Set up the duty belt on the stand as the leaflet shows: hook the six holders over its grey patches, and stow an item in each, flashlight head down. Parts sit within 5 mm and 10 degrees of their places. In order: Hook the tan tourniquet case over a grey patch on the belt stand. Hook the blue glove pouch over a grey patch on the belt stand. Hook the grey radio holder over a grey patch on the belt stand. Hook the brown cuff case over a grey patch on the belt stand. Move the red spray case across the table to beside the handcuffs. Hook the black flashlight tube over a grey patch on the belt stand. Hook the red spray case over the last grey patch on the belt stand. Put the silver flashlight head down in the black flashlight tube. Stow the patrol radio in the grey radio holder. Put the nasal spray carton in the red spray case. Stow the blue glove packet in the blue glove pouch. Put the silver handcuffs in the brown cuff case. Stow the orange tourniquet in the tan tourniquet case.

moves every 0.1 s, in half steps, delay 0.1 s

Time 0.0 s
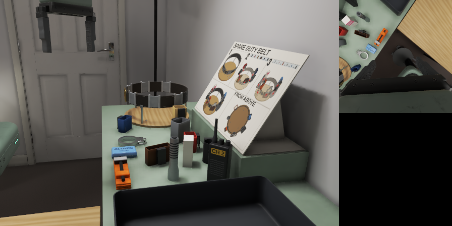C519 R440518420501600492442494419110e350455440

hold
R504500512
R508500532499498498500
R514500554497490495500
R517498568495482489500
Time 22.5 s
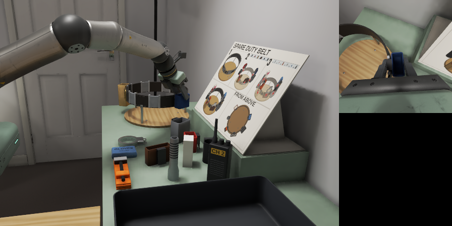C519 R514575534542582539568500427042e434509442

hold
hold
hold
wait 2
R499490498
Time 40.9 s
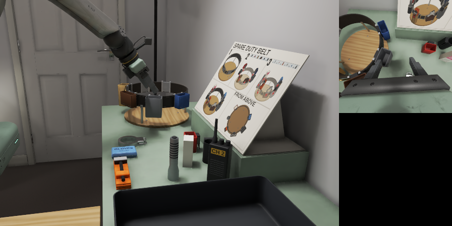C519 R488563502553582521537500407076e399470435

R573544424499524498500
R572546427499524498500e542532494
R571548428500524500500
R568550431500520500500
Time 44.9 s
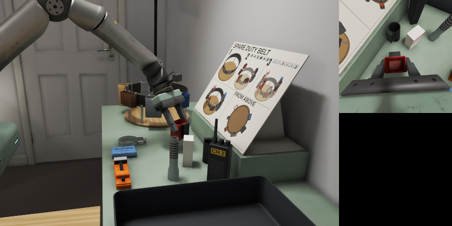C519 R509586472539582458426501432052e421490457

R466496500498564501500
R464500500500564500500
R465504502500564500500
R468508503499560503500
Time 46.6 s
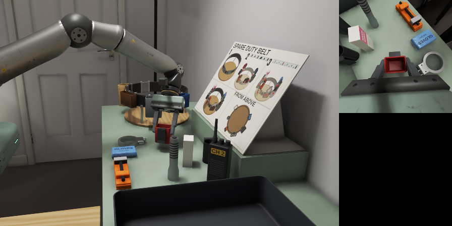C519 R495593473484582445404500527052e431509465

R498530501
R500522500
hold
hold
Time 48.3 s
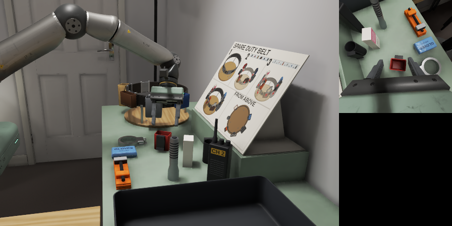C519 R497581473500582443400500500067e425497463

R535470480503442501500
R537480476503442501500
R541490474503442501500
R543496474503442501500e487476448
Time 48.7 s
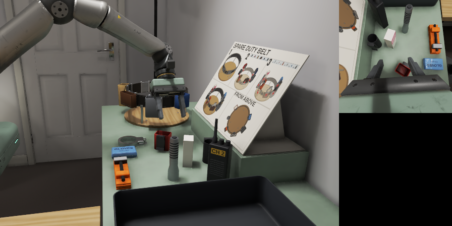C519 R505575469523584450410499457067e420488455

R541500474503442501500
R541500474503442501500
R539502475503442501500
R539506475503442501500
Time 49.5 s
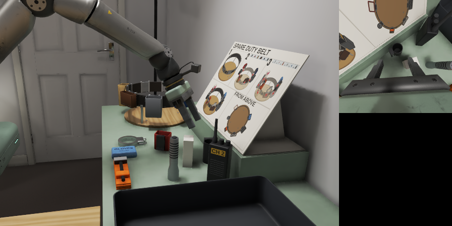C519 R523577458549586488477499403067e420488430

R520512487501468502500
R517512489502480499500
R511508495502490499500
R504504498500496500500
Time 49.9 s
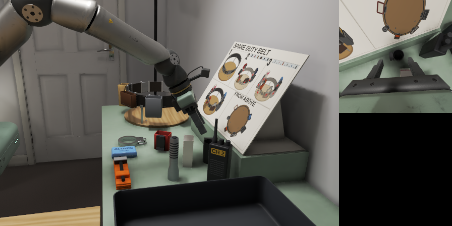C519 R527579455550586499498500400067e422492423

hold
hold
hold
R508514498500492500500
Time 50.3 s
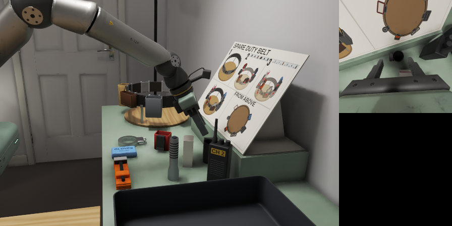C519 R527580455550586499499500400067e422492423

R517532494500488500500
R521548493500492500500
R520556499500496500500
R514548502
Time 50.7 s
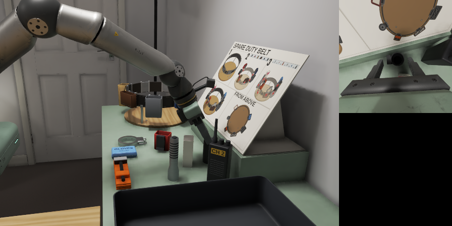C519 R532589454550587503505500400067e427500421

R509536500
R504518500
R502506499500500500460
R502502499500500500460
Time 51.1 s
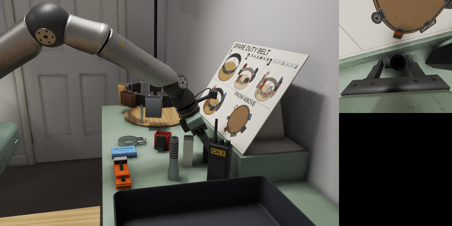C519 R533594454550587503506500400054e429503422

R500502500500500500460
R500502500500500500490
R500502500500500500490
R500502500500500500490
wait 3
R500482500
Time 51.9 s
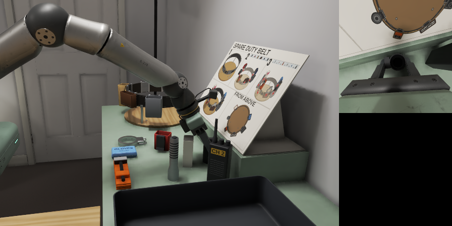C519 R533594454550586503506500400052e429503422

R500456500
R497428499
R493410499500504500500e475466490
R483402498500516500500e466454504
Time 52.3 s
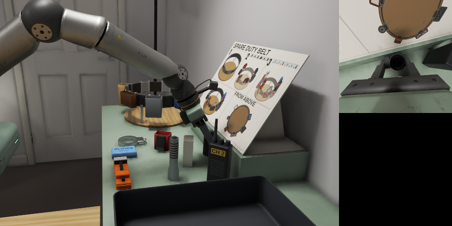C519 R533583454550586502505500400052e425497420

R473408491501530502500e461442525
R460430492501544502500e460440541
R449454488498556501500e461446547
R442474487498560501500
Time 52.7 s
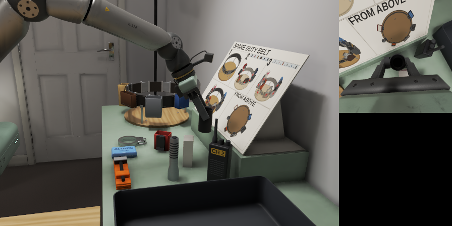C519 R525565452549587490478501402052e416484428

R437486487500560500500
R435494486500560500500
R433498487498562501500
R433504487498562501500
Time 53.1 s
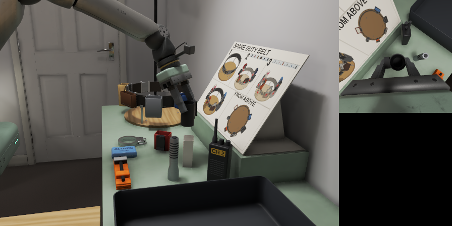C519 R511561449539586469437501423052e409477437

R431508488499560503500
R432512490499562503500
R435520491500562500500
R440532493500560500500
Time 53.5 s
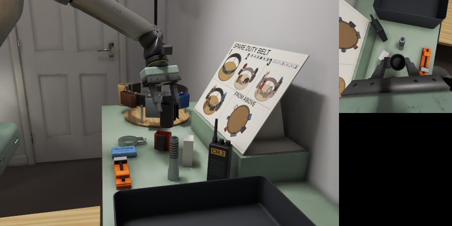C519 R496563447520586454408501460052e408476442

R447542493499560503500
R460552496499560503500
R470558498500558500500
R479560499500546500500
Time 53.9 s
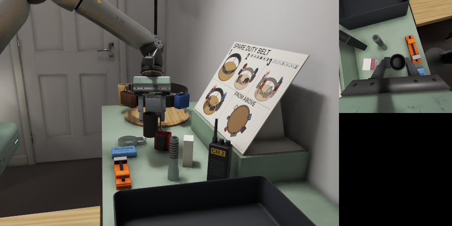C519 R485573446497586450400500506052e414481445

R487558500501534502500e535536498
R491550500500520500500e527528495
R497536499500510500500
R499518503
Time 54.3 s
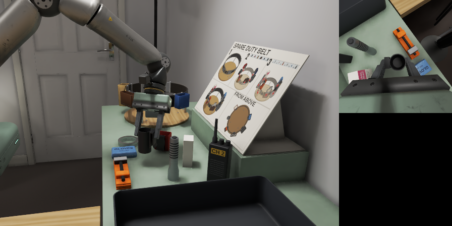C519 R483585445486586451404500528052e420487445

hold
hold
hold
R500518500
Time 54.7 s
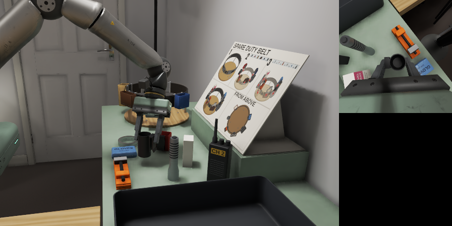C519 R483586446485586452404500529052e420488445

R499538498500498500500
R499538498
R500528500
R500514500
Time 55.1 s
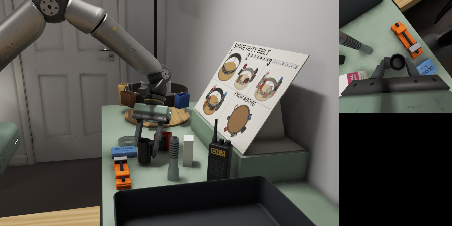C519 R482593445486586452404500528052e423491446

hold
hold
R500502500500500500515
hold
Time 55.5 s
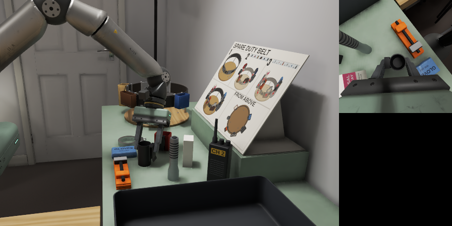C519 R482594445486586452404500528053e423491446

hold
hold
R500490500
R501472502
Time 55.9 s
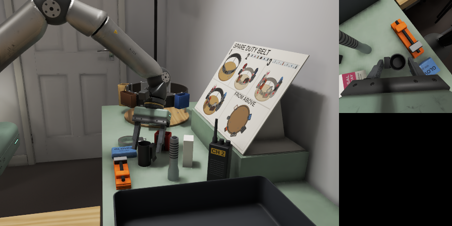C519 R482594446486586452404500528067e423491446

R502460504507500496500
R502460504521500493500
R498466501537500490508
R498472496549500486500
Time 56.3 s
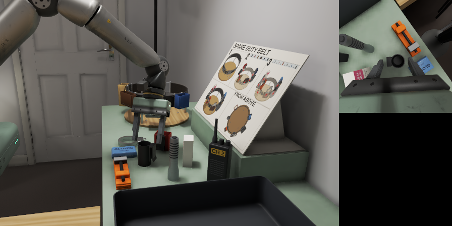C519 R483585446490593466404500528076e416483440

R498476492556500482500
R498480492559500483500
R497480490557500484500
R496480488557502484500
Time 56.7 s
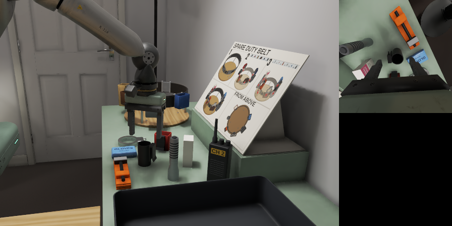C519 R482581444503600508404500528075e405476422

R497486490551502485500
R500500496543500487500
R501508502533500490500
R502508504523500493500
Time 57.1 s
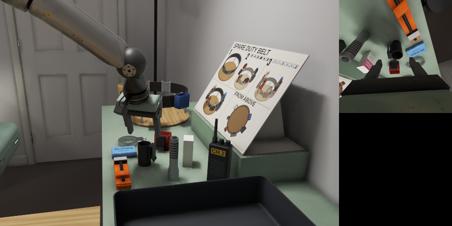C519 R482580443512591539404500529075e399479405

R502506504514500497500
R501504502506500499500
R500500500502500499500
hold
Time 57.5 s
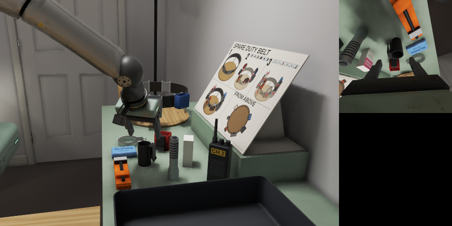C519 R482580444514588545404500529075e399481401

hold
R500508504510500497500
R501518511520500494500e503534449
R505534513518500495500
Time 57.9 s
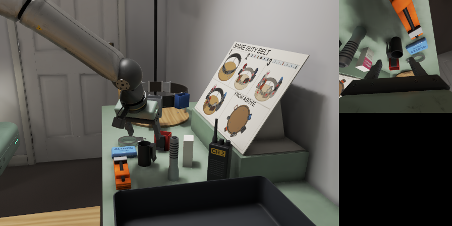C519 R482582445516584551404500529075e399484396

R506548517510500497500
R504544516
R502532508
R501518506
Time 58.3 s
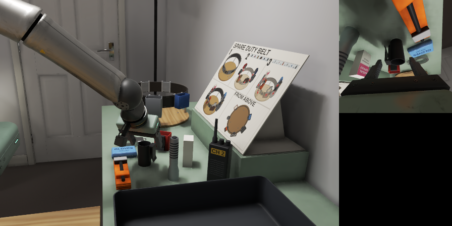C519 R483591448517582555404500529075e403491392

R502508504500500500460
R500502500500500500460
R500502500500500500460
R500500500500500500490
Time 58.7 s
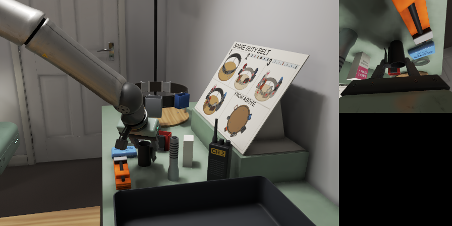C519 R483592448517582555404500529052e404491392

R500500500500500500490
R500500500500500500490
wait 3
R500482500
R501458502
R499434507500502500500
R498416514500504500500
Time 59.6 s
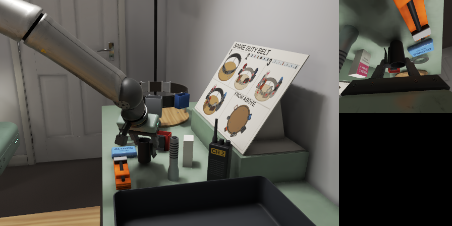C519 R483586448517582555404500529052e401487394

R497408538500506500500
R494410562500510500500
R492426585500514500500
R492444598500516500500
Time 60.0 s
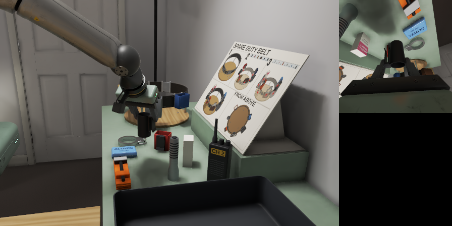C519 R482566459521582553407500536052e393475406

R492460607500518500500
R491470610502520499500
R490476611502520499500
R491480613500520500500
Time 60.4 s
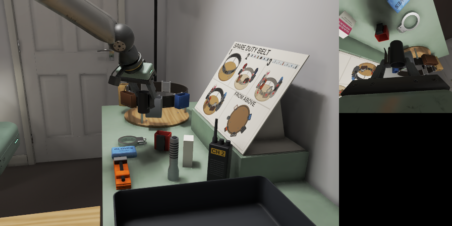C519 R480558483528582550413500549052e391467422

R491482613500518500500
R491482613500520500500
R492484612500520500500
R491486613499520498500
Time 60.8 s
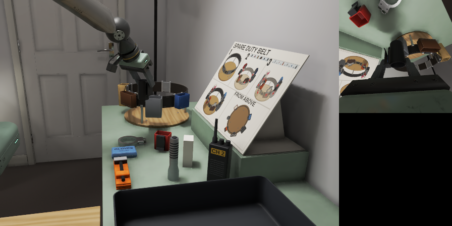C519 R478554508535582545421500562052e390465440

R491486613499520498500
R487486615500520500500
R487490615500520500500
R487490615502520499500
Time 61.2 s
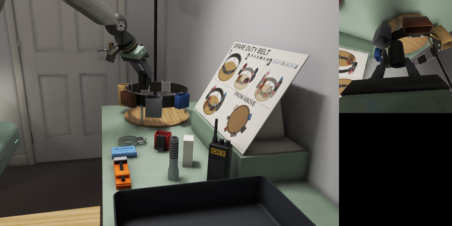C519 R476551533542582539432500573052e389466460

R488490616502520499500
R489492614500520500500
R490494616500518500500
R488494616500516500500
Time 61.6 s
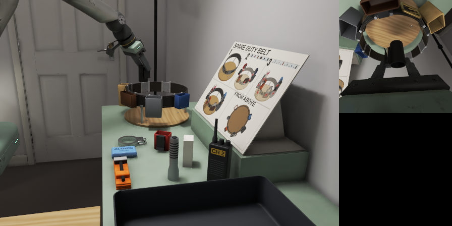C519 R474549559547582532444500583052e389472479

R487496615502514499500
R488500612501510497500
R490508598
R492514581500502500500
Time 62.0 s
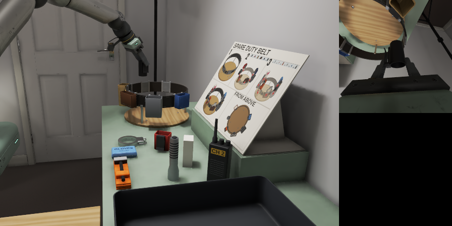C519 R471549584550582527451501587052e390485498

R494516555
R497518533
R498510514
hold
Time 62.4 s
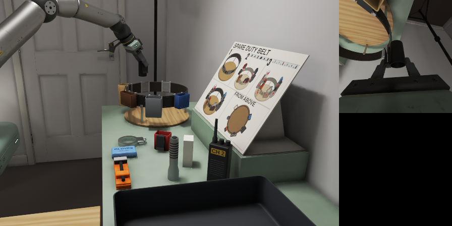C519 R470552595550582527452500588052e391492504

hold
hold
R500516504
R498532510500498500500
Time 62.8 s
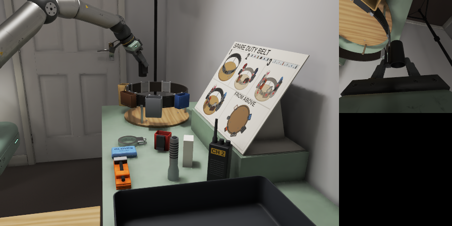C519 R470554596550582527452500588052e391493505

R500540509
R499540503
R500536500
R500528500
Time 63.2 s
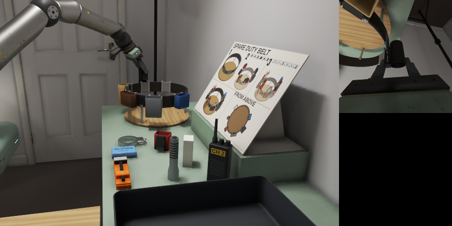C519 R470562597550582528451500587052e392495506

R499526498
R500528500
R500536500
R500544500
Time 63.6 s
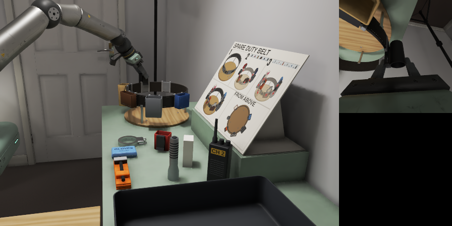C519 R470569596550582528451501587052e392497508

R500538500
R500524500
R500502500
hold
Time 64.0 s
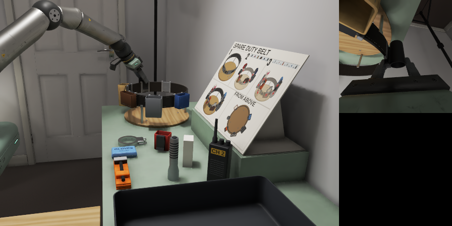C519 R470573596550582528451500587052e392498508

R500500500
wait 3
R497500499
R497502499
R500506500
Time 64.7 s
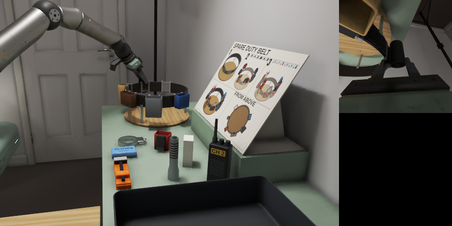C519 R469573596550582528451500587052e392497508

R500510500
R500512500
R501510502
hold
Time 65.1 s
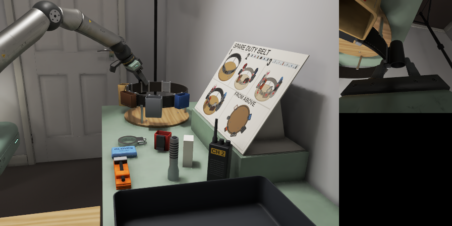C519 R470575596550582528451500587052e392498509

R500502500
hold
hold
R500502500500500500515
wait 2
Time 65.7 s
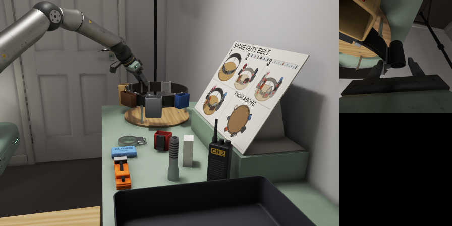C519 R470575596550582528451501587067e392498509

hold
R500488500
R497470499
R495446491503502501500
R497428481505506502500
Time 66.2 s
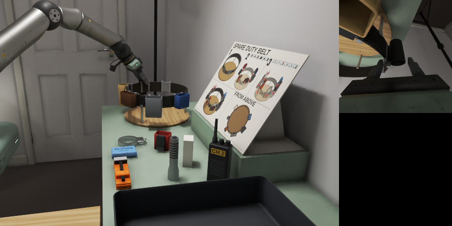C519 R469571596550582528451500587067e391495507

R505426461510512506500
R512440440519518511500
R517460424525524514500
R518478421529530517500
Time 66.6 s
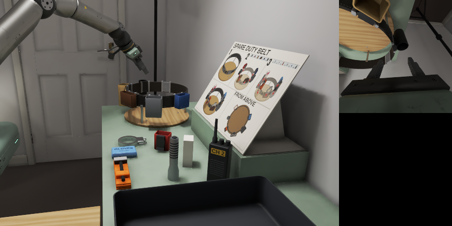C519 R471556585549581532462487592067e390483495

R517490424532532519500
R518494426533534521500
R518496426534534523508
R519500427534532523500
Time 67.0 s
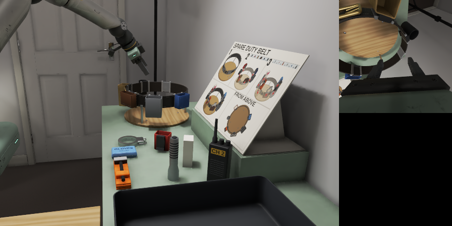C519 R475554568546579540490460591068e390474481

R520502425532532524500
R518502426532532526500
R517502428532532526500
R519504427530532527500
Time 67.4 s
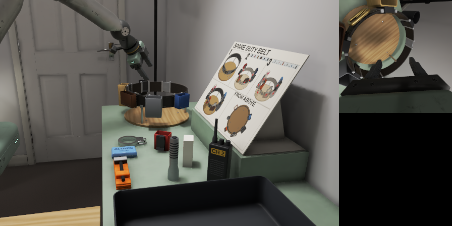C519 R479554552543576549521439576075e393470467

R519504427531530529500
R519504427532530531500
R520504425530530532500
R517506428530530532500
